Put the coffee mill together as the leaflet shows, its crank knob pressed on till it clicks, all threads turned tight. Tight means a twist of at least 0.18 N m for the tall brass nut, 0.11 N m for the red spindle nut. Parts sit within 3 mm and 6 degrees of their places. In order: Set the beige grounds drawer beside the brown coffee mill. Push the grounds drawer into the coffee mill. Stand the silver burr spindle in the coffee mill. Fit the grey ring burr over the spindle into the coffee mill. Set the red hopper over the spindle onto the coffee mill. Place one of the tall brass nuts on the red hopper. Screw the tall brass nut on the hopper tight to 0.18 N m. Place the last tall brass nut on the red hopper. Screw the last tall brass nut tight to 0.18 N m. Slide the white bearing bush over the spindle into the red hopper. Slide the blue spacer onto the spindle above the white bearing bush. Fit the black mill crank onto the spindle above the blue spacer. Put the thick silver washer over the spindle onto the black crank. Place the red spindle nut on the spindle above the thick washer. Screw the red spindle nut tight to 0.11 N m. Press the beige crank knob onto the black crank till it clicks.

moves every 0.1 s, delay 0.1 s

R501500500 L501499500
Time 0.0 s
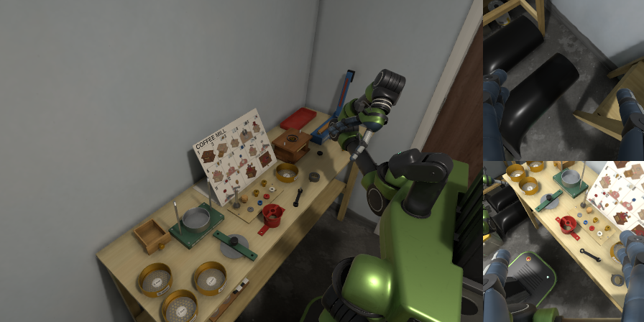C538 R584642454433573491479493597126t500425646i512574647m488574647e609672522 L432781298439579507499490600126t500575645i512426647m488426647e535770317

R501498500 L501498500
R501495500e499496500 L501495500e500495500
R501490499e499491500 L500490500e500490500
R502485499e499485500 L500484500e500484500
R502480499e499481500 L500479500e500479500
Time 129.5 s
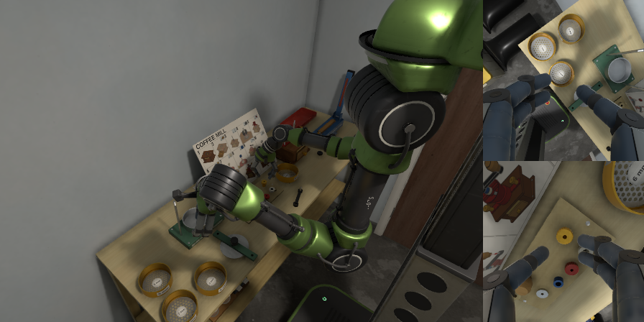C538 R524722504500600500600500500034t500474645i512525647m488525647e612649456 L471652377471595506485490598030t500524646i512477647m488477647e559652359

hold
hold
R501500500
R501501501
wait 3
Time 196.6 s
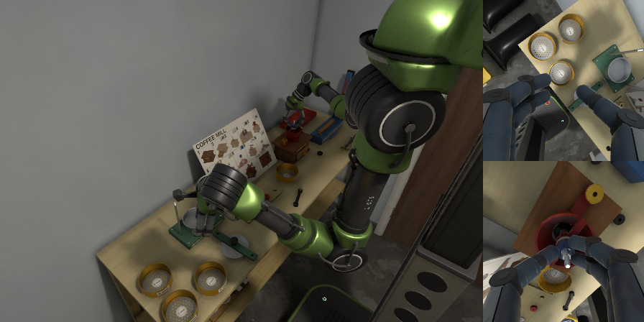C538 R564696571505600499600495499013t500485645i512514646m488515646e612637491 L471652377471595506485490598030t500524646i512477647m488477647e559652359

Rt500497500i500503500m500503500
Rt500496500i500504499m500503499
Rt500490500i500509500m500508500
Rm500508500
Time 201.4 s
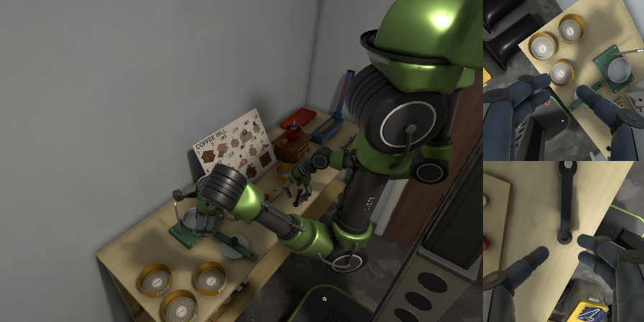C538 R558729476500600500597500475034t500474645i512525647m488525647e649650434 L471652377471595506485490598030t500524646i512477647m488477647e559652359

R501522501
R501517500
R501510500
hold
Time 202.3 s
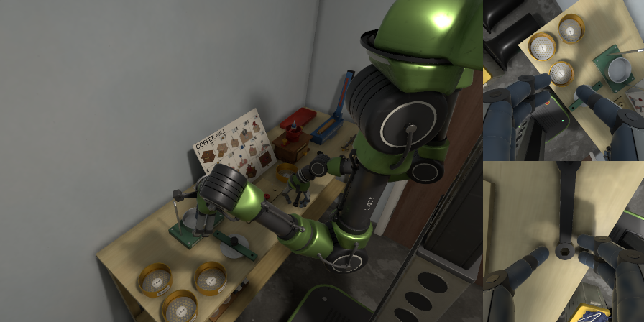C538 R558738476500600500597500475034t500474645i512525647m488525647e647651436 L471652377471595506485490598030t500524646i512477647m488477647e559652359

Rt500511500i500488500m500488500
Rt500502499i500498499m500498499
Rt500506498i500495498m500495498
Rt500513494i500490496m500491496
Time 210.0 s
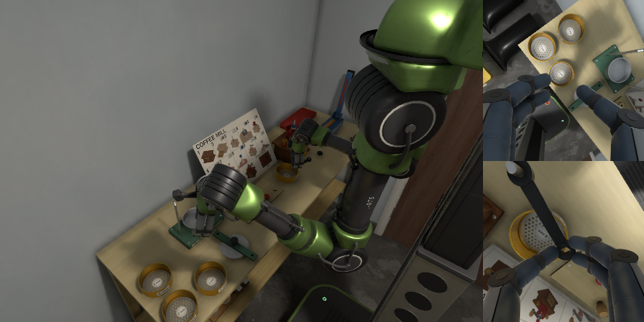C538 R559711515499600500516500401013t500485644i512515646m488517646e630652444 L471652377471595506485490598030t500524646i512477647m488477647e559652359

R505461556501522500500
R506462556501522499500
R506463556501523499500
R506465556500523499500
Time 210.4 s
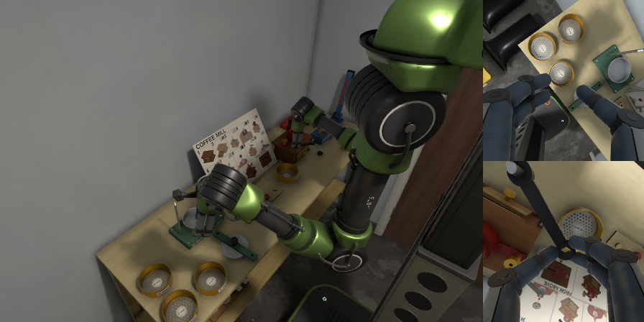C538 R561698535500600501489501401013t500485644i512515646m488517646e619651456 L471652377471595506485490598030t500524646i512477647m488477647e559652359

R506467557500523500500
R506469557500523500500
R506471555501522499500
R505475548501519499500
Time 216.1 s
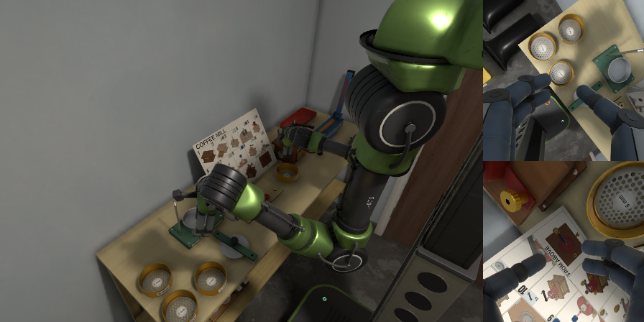C538 R544709534474587542522547415036t500474628i512527630m488527630e628652445 L471652377471595506485490598030t500524646i512477647m488477647e559652359

R510527464506479502500t500498501i500501500
R510522465504478502500
R508519467503478501500
R505513471502478501500
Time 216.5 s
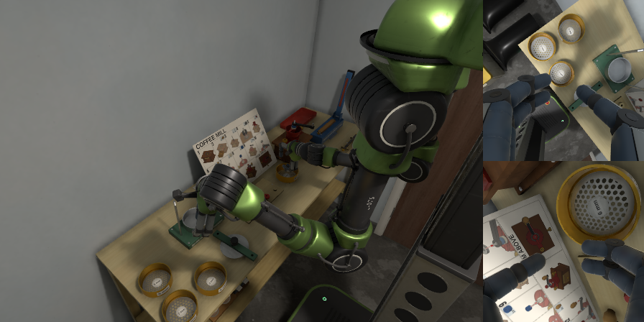C538 R547718521462584539542554427038t500472629i512527630m488527630e639652438 L471652377471595506485490598030t500524646i512477647m488477647e559652359

R501508477502478500500
R496502485501481499500
R493499492500485498500
R490498496499487497500
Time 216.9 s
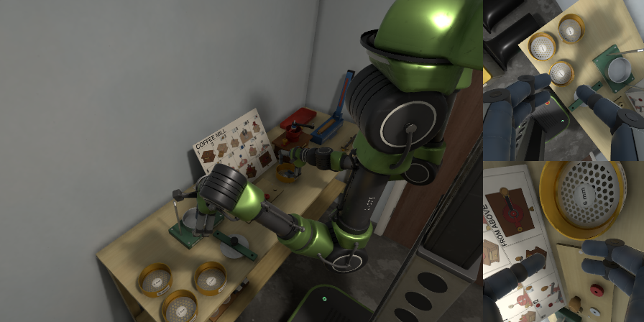C538 R546721513453583531559555441038t500472629i512527630m488527630e643651434 L471652377471595506485490598030t500524646i512477647m488477647e559652359

R485498496498487495500
R475497495497484493500
R465499491497482491500
R460501484496482490500
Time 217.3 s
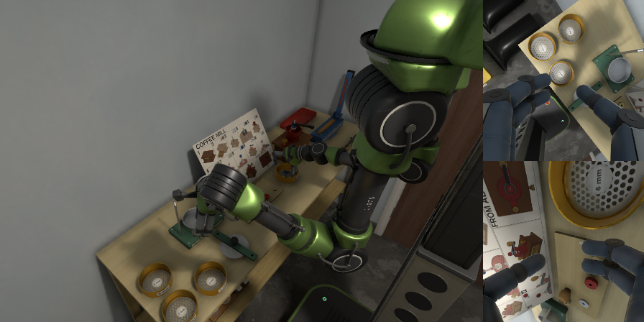C538 R539721512454587520572549451038t500472629i512527630m488527630e639652436 L471652377471595506485490598030t500524646i512477647m488477647e559652359

R459505476496482488500
R460506468496483487500
R462508461496483487500
R466509455497483486500
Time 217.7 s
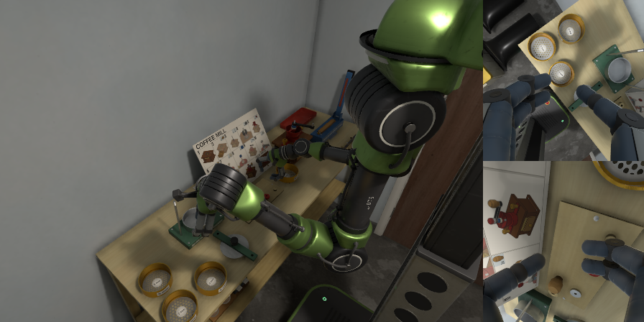C538 R525723503465593507587535467038t500472629i512527630m488527630e629652445 L471652377471595506485490598030t500524646i512477647m488477647e559652359

R469509450498484485500
R472509447499484485500
R475508445499485485500
R480507445500486485500
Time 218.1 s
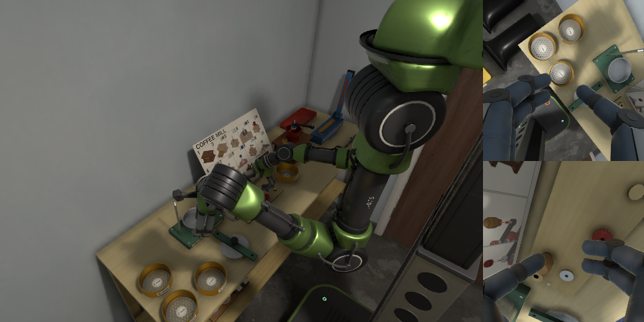C538 R514727485482598500597518484038t500472629i512527630m488527630e618651449 L471652377471595506485490598030t500524646i512477647m488477647e559652359

R484505450501488486500
R489503461502491489500
R494501474501495493500
R498500486
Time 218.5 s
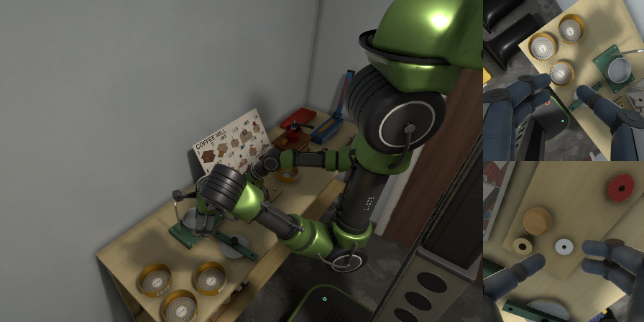C538 R508729469498600500600502498038t500472629i512527630m488527630e608649449 L470652377471595506485490598030t500524646i512477647m488477647e559652359

R500499495500499499500
hold
hold
R501500500
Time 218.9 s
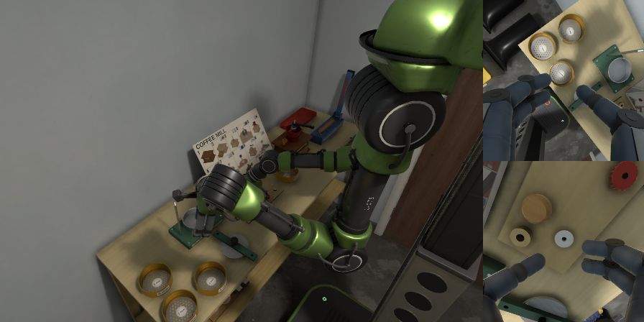C538 R508729467500600500600500499038t500472629i512527630m488527630e606649449 L471652377471595506485490598030t500524646i512477647m488477647e559652359

R501503500
R501509501
R502516501
R502522502
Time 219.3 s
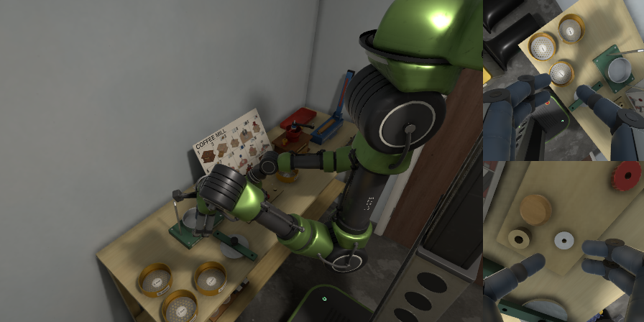C538 R508731467500600500600500499038t500472629i512527630m488527630e606648449 L471652377471595506485490598030t500524646i512477647m488477647e559652359

R502524501
R501521501
R501514500
hold
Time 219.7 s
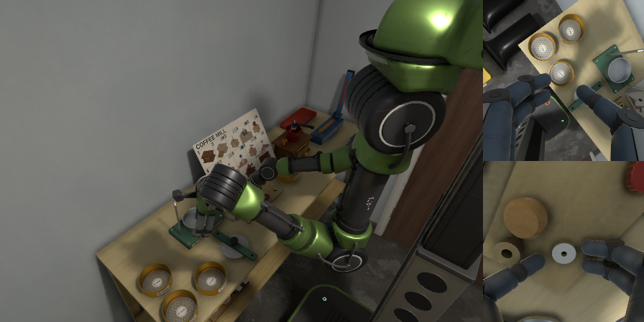C538 R508739468500600500600500499038t500472629i512527630m488527630e602647450 L471652377471595506485490598030t500524646i512477647m488477647e559652359

R501502500
hold
hold
Rt500499501
Rt500504501i500495501m500496501
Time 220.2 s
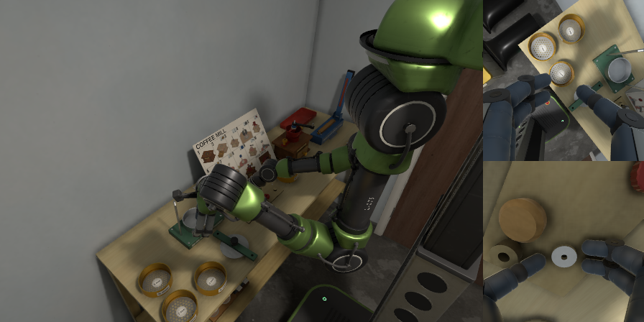C538 R508740467500600500600500499037t500472629i512527630m488527630e602647450 L471652377471595506485490598030t500524646i512477647m488477647e559652359

hold
Rt500504500i500495500m500495500
Rt500505500i500495500m500495500
Ri500495500m500495500
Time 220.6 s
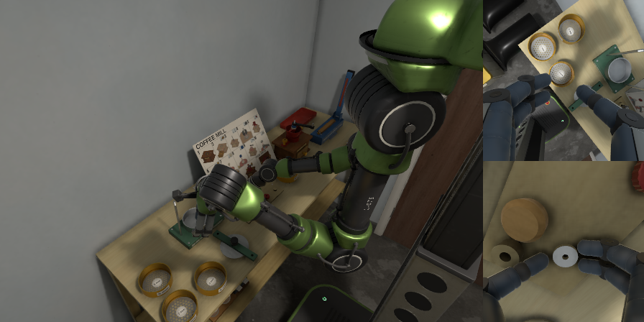C538 R507740468500600500600500499029t500476629i512523631m488522631e602647450 L471652377471595506485490598030t500524646i512477647m488477647e559652359

Rt500504501i500495500m500495500
Rt500504501i500495500m500495500
Rt500504501i500495500m500495500
Rt500505500i500495500m500498500
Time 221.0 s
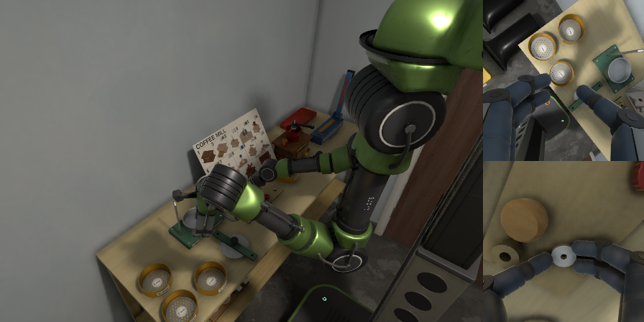C538 R508740468500600500600500499019t500481629i512517631m488517631e602647450 L471652377471595506485490598030t500524646i512477647m488477647e559652359

Rt500501499i500499499m500499499
Rt500503498i500498498m500497498
Ri500497498
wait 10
R502499500
R502495500
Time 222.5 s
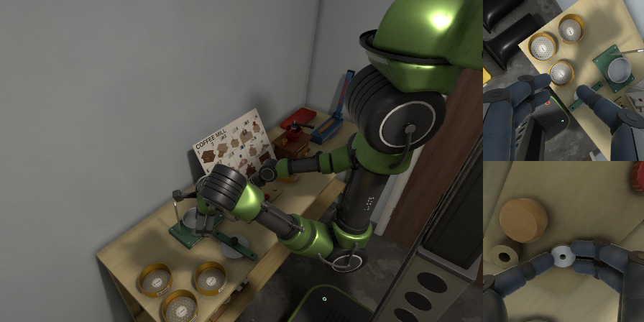C538 R508740468500600500600500499017t500482629i512516631m488516631e602647450 L471652377471595506485490598030t500524646i512477647m488477647e559652359

R502488500
R501478500
R504466504500500502500t500503499
R509457513501499504500m500498499
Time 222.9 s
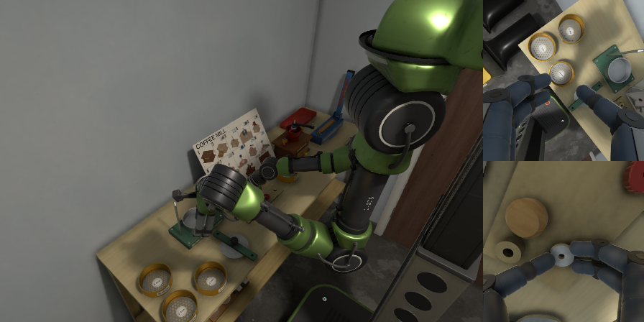C538 R508736468500600500600500499015t500483629i512515630m488515630e604648449 L471652377471596506485490598030t500524646i512477647m488477647e559652359

R517454525503500507500
R523459537505500510500
R528464546506500512500
R530468550507500513500
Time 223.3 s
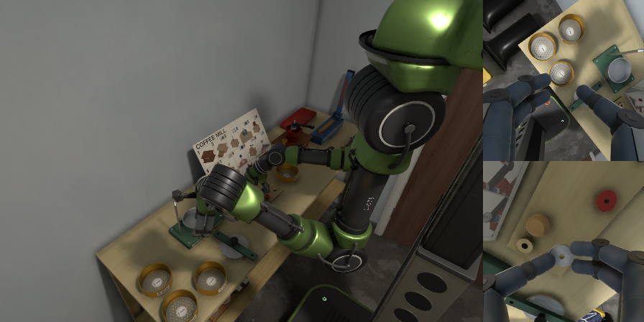C538 R512721475492600503600508500015t500483629i512515630m488515630e615651448 L471652377471595506485489598030t500524646i512477647m488477647e559652359

R530469551507500512500
R530471552506500511500
R530471552506500508500
R530473552505500506500
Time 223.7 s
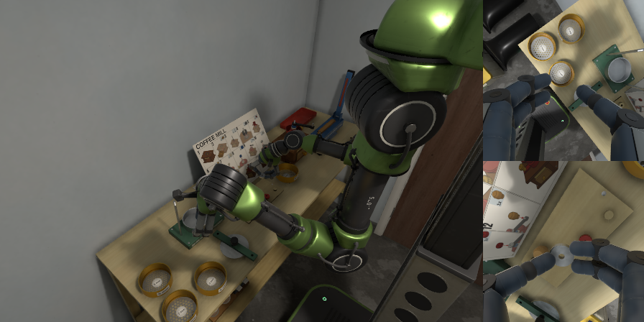C538 R522710493477597511597523501015t500483629i512515630m488515630e627652446 L471652377471595506485490598030t500524646i512477647m488477647e559652359

R530474552505500504500
R530475553505501501500
R530476554
R530476554504501499500
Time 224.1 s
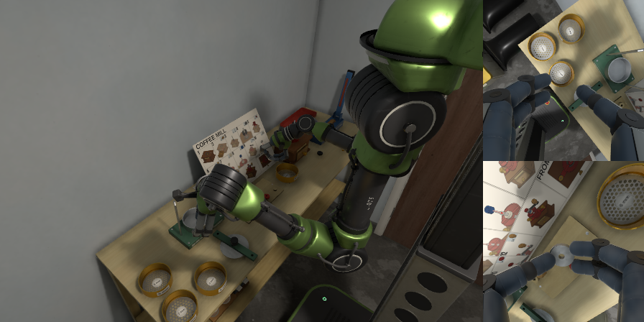C538 R533701511472595516596528503015t500483629i512515630m488515630e629652445 L471652377471595506485490598030t500524646i512477647m488477647e559652359

R530477554503501498500
R530477554502500497500
R530479555499500496500
R530481555497500494500
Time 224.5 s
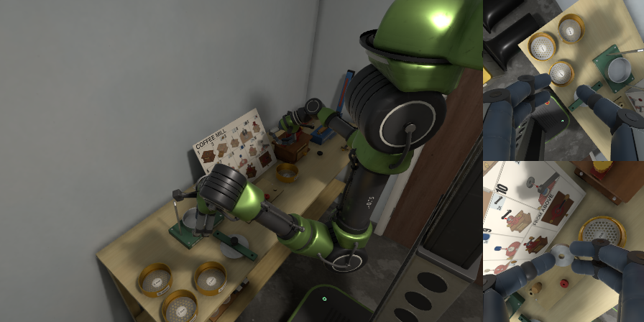C538 R543693531473594520596527503015t500483629i512515630m488515630e626652451 L471652377471595506485490598030t500524646i512477647m488477647e559652359

R530482556495500493500
R530483557493500492500
R530485556491500492500
R530486554490501491500
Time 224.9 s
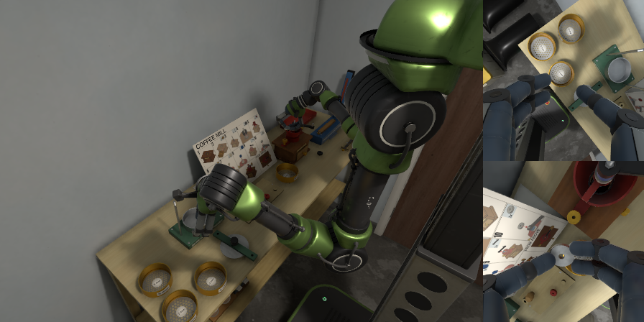C538 R554687551480597514598520502015t500483629i512515630m488515630e620649467 L471652377471595506485490598030t500524646i512477647m488477647e559652359

R526487547490501492500
R520489537492500493500
R514493524
R507496511498500498500
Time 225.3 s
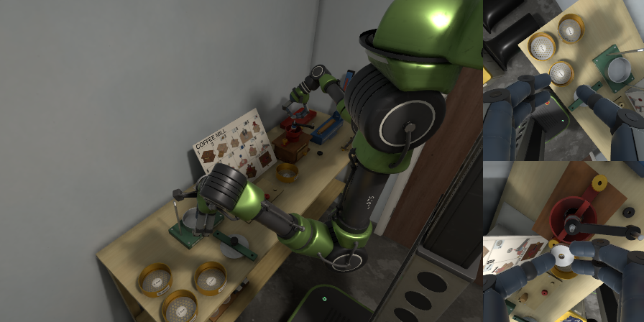C538 R563683568489599502599511500015t500483629i512515630m488515630e616640486 L471652378471595506485490598030t500524646i512477647m488477647e559652359

hold
R501498499
hold
hold
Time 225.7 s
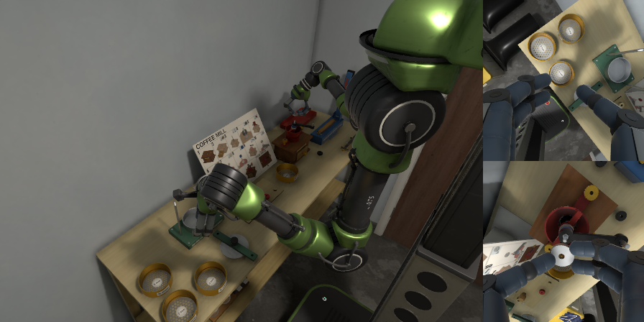C538 R565682571491600500600509499015t500483629i512515630m488515630e616638490 L471652377471595506485490598030t500524646i512477647m488477647e559652359

R500506500501500500500
R500513500501500501500
R501519499502500502500
R501520499
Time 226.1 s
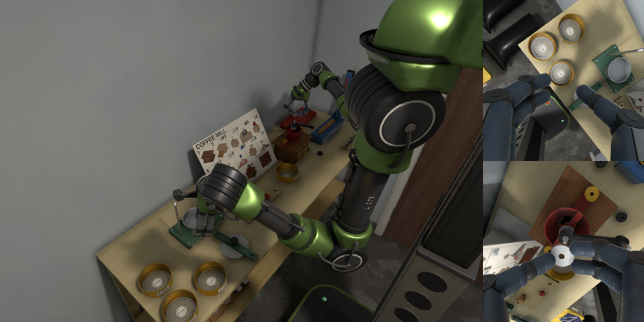C538 R565684571491600500600509499015t500483629i512515630m488515630e616639489 L471652377471595506485490598030t500524646i512477647m488477647e559652359

R501518498
R501513499
hold
R501502499
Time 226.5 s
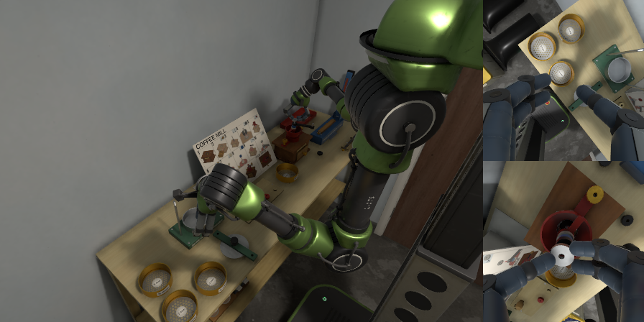C538 R565691571489599502599511500015t500483629i512515630m488515630e616639488 L471652377471595506485490598030t500524646i512477647m488477647e559652359

hold
Rt500504498m500498500
R500499499
hold
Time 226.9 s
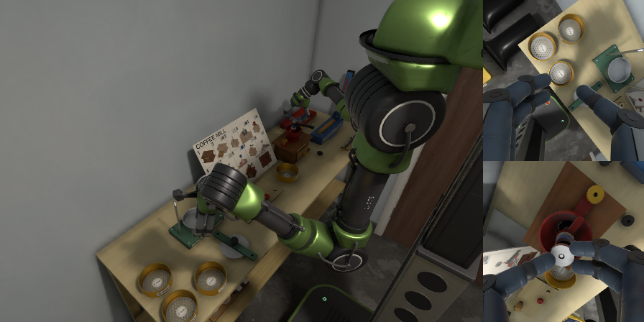C538 R565691571489599502599511500015t500483629i512515630m488515630e617640488 L471652377471595506485490598030t500524646i512477647m488477647e559652359

hold
hold
R500498499
hold
hold
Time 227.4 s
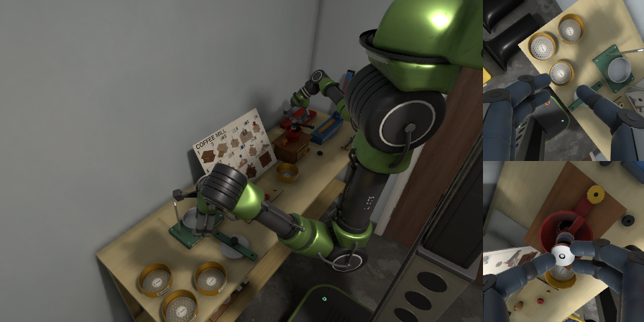C538 R565691571489599502599511500015t500483629i512515631m488516631e616640488 L471652377471595506485490598030t500524646i512477647m488477647e559652359

R500499499
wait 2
R500504499
R501508499
R501507498
hold
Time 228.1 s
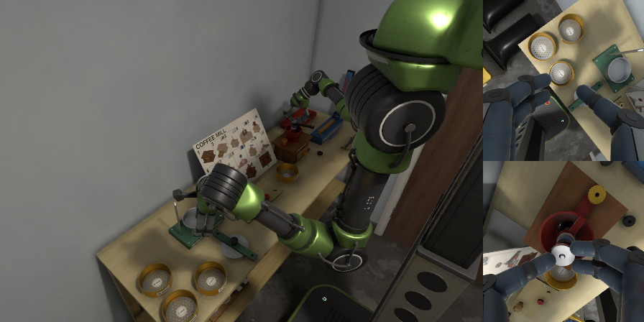C538 R565693571489599502599511500015t500483629i512515631m488516631e616639488 L471652377471595506485490598030t500524646i512477647m488477647e559652359

hold
hold
hold
Rt500502499i500499500m500498499
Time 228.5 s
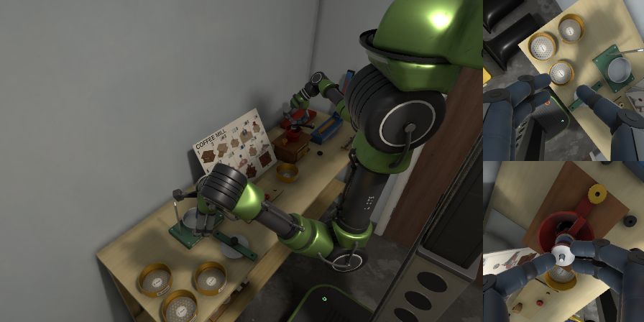C538 R565694571489599502599511500015t500483629i512515631m488516631e616640488 L471652377471595506485490598030t500524646i512477647m488477647e559652359

Rt500499500i500499500m500499500
Rt500498500i500502500m500502500
Rt500497500i500503500m500503500
Rt500496500i500505500m500505500
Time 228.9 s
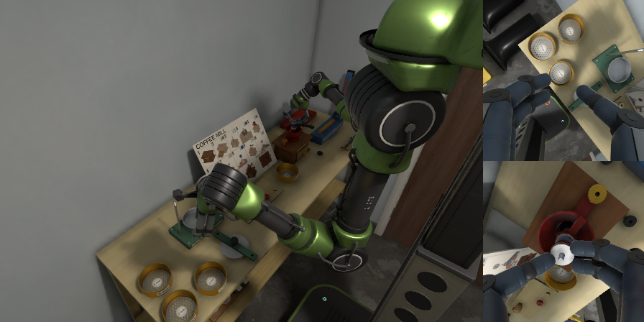C538 R565694571489599502599511500017t500482629i512516631m488516631e616640488 L471652377471595506485490598030t500524646i512477647m488477647e559652359

Rt500489501i500512500m500512500
Rt500491501i500510500
Rm500507499
hold
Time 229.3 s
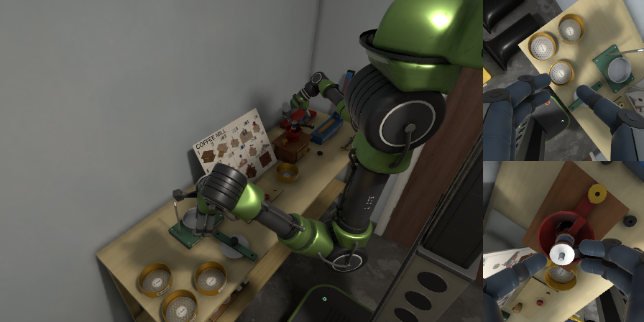C538 R565694571489599502599511500037t500473629i512526631m488527631e616640488 L471652377471595506485490598030t500524646i512477647m488477647e559652359

Rt500499500
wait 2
R500495499
R500488499
R500482499
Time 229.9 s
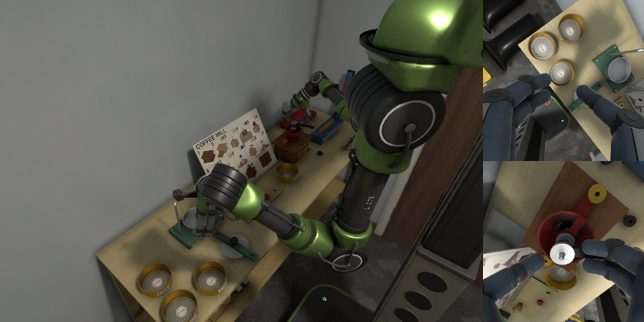C538 R565693571489599502599511499040t500471630i512528631m488528630e616640488 L471652377471595506485490598030t500524646i512477647m488477647e559652359

R501481499
R501484499
R501491499
hold
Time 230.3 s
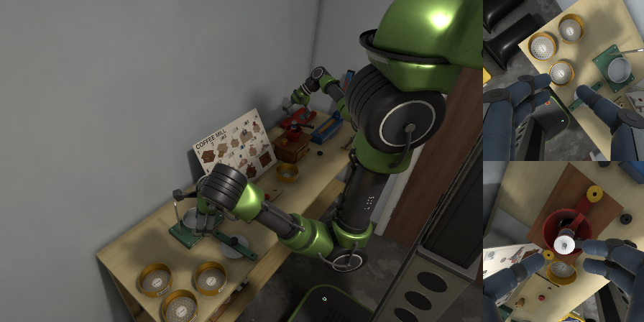C538 R565687571489599502599511500040t500471630i512528631m488528630e616640488 L471652377471595506485490598030t500524646i512477647m488477647e559652359

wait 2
Rt500498502i500502501m500502502
Rt500487510i500512509m500512510
Rt500471516i500528516m500528516
Rt500462513i500535514m500534514
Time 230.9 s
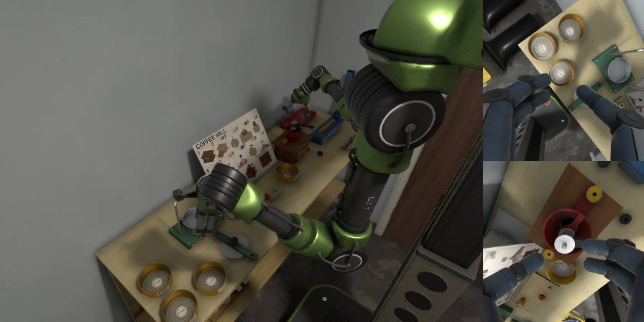C538 R565687571489599502599511500047t500467633i512531634m488532634e616639488 L471652377471595506485490598030t500524646i512477647m488477647e559652359

Rt500469506i500529507m500529507
hold
Rt500492499i500510499m500510499
hold
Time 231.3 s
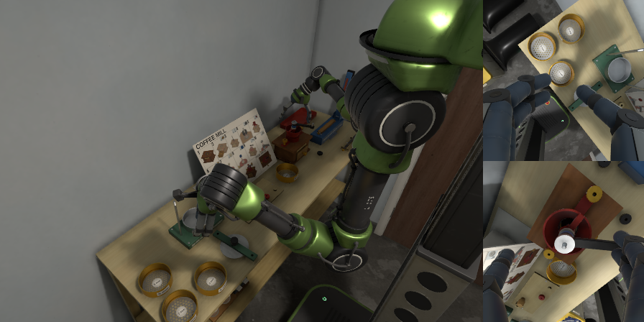C538 R565687571489599502599511500123t500428646i512569648m488569648e616639488 L471652377471595506485490598030t500524646i512477647m488477647e559652359

hold
R500490497501500501500t500509500i500491500m500492500
R498482492502499502500t500513500i500488500m500489500
R491487477505499504500t500512500i500489500m500489500
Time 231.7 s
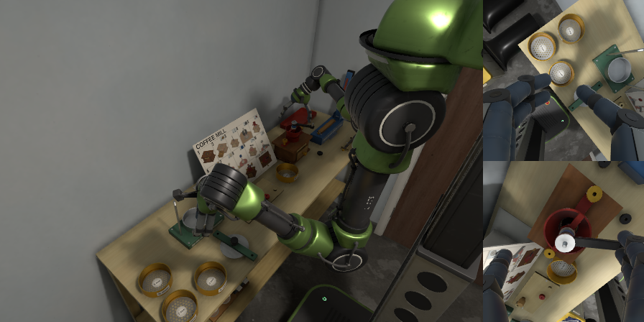C538 R565685570489599503599511500121t500430646i512568647m488568647e616640488 L471652377471595506485490598030t500524646i512477647m488477647e559652359

R484499460509499506500t500511500i500490499m500490499
R480511447511499507500t500512500i500489500m500490500
R478514442512499508500t500512500i500489500m500490500
R478517442510499507500t500511500i500488500m500489500
